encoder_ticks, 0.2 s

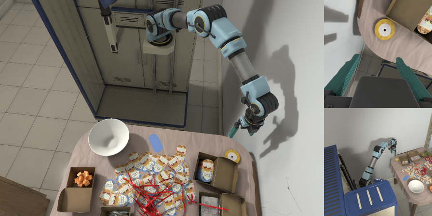R joints 48 53 -6 61 6 67 21, 590 -662 145, 0 1 -100, -97 -25 0, 80. Torso joints 583. Camera 297 -1105 1003, -7 53 -85, 99 13 0
2598,2646,1980,2746,2112,2809,2291,80,583

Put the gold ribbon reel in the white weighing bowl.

2622,2733,1969,2611,2126,2858,2330,80,583
